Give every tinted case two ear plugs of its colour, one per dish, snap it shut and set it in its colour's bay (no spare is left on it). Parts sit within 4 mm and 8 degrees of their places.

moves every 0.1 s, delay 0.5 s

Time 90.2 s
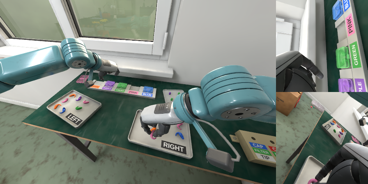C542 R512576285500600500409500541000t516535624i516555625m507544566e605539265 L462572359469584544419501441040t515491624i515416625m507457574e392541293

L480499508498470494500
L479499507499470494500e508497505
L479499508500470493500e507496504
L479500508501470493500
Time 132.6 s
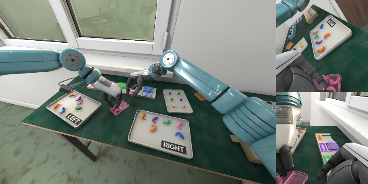C542 R492580333460582458428500569006t515532624i515562626m506544574e571553280 L475584318500600500401500511000t515465625i516443626m507456566e390526289

L500499500m500499504
L500494500m500500502
L500489500501501500500t500501500i500499500m500500502
L500485499503503500500t500507500i500493500m500500502e499492497
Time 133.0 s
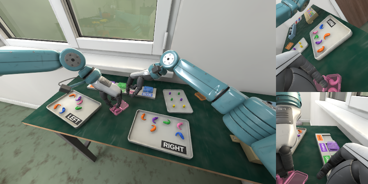C542 R492580333460582458428500569006t515532624i515562626m506544574e571553280 L475584318500600500401500511005t515467625i515440626m507456566e390526289

L499484497506505499500t500512500i500488500
L497486494510509498500t500516500i500484500m500500502
L496490493514512497500t500517500i500484500
L495493491516514496500m500501501
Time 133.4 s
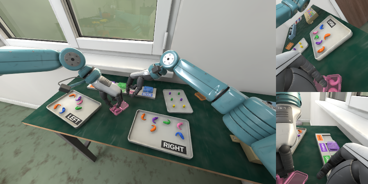C542 R492580333460582458428500569006t515532624i515562626m506544574e571553280 L475583318500600500401500511006t515468625i515438626m507455571e390525289

L495496491517515495500
L494498491517516493500
L494500491516516492500
L494502491516516491500
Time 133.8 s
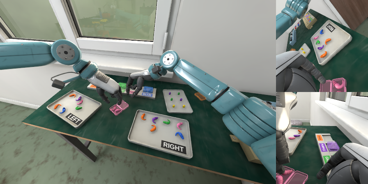C542 R492580333460582458428500569006t515532624i515562626m506544574e571553280 L475577318502600509402500519023t515479625i515427626m507455573e388524287

L494504492515516491500
L494505492514515490500
L494507493513514490500
L495509495510511492500
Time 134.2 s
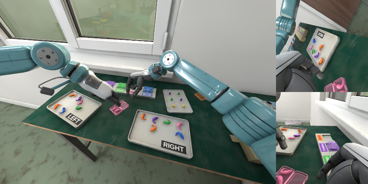C542 R492580333460582458428500569006t515532624i515562626m506544574e571553280 L473574315514594532408500540039t515491625i515416626m507456574e382528281

L497509496507508494500
L498506498504505497500
hold
L500500500
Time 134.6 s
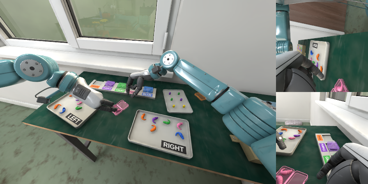C542 R492580333460582458428500569006t515532624i515562626m506544574e571553280 L471575311536581546420501560040t515491625i515416626m507456574e375535272

hold
R500501500 L501502501
R499507498 L507511507
R498513497500501500500 L512520512
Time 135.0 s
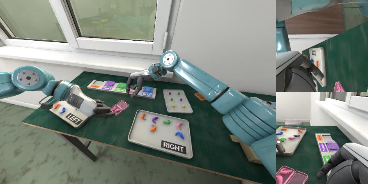C542 R492580333460582458428500569006t515532624i515562626m506544574e571553280 L470578310549572549429501570040t515491625i515416626m507456574e372538267

R497514496 L511522511499500500500e511498519
R496510496 L507517507
R498506497 L503508504
L501503501
hold
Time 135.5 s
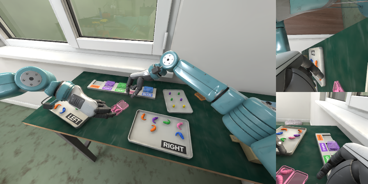C542 R492581333460582458428500569006t515532624i515562626m506544574e571554280 L472580311549572549429500570040t515491625i515416626m507456574e373538269

Lt501498500i500501500
Lt501496500i500504500
hold
Lt501496500i500504500
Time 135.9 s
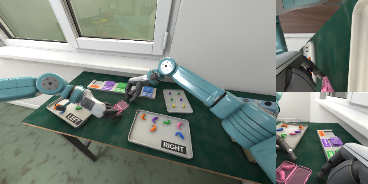C542 R491585331460582459428500570006t515532624i515562626m506544574e572556279 L475587314549572549429501570040t515491625i515416626m507456574e376538274

Lt501496500i500505500
Li500505500
Lt501496500i500506500
Lt501500500i500502500
Lt501496499i500505499m500500499
Lt501494499i501506498m500500497
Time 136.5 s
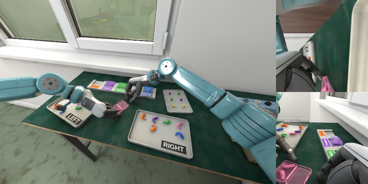C542 R491586331460582459428500570006t515532624i515562626m506544574e572556279 L475587314549572549429501570035t514488625i515420626m507456574e376538274

L500499500t501492499i501507499
R499500500 L500492500m500500497
R498500499 L500485500m500500497
R496500496 L500482500i500507499m500500497
R494501493 L500482500
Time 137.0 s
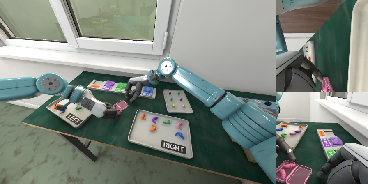C542 R491586331460582459428500570006t515532624i515562626m506544574e572556279 L475587314549572549429501570031t514487625i515425626m507456574e376538274

R491501491 L500489500m500500497
R490500490 L500498500
R495498494 L500509500
R500496500 L500516500
